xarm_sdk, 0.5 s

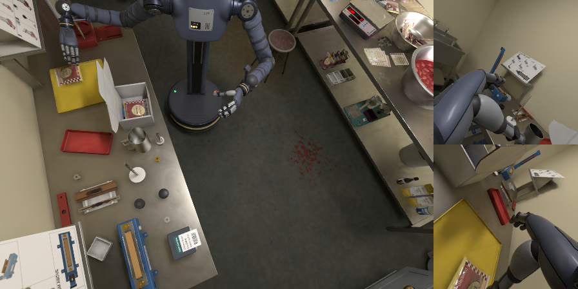R 219 -675 1031, 34 -29 -90, 89 39 21, 96, tips 15 -23 117, 21 117 117, 4 117 118, -13 118 115, -28 114 95. L 560 76 1170, 20 -97 -17, -94 -15 -29, 96, tips 15 12 123, 21 -106 124, 4 -106 125, -13 -107 122, -28 -104 102. Base. Camera 1079 -51 2062, -33 12 -94, 4 99 11
right.set_servo_cartesian([218.9, -674.8, 1030.9, 166.8, 23.0, 108.6])
right.set_gripper_position(850)
right.move_thumb(14.9, -23.3, 116.9)
right.move_index(20.9, 117.1, 117.1)
right.move_middle(4.3, 117.3, 118.5)
right.move_ring(-12.9, 118.1, 115.2)
right.move_little(-28.2, 114.3, 94.8)
left.set_servo_cartesian([559.6, 75.8, 1169.8, -119.6, -70.4, -140.0])
left.set_gripper_position(850)
left.move_thumb(15.0, 12.0, 123.1)
left.move_index(21.1, -105.6, 124.2)
left.move_middle(4.0, -106.2, 125.3)
left.move_ring(-12.6, -106.9, 121.5)
left.move_little(-28.1, -104.4, 102.2)
base.move(0.0, 0.0, 0.0)

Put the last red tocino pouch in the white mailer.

right.set_servo_cartesian([215.1, -749.8, 945.7, 175.2, 31.3, 109.6])
right.move_thumb(14.7, -23.7, 116.7)
right.move_middle(4.3, 117.4, 118.4)
right.move_ring(-12.9, 118.4, 115.1)
left.set_servo_cartesian([559.5, 75.7, 1170.0, -119.6, -70.4, -140.0])
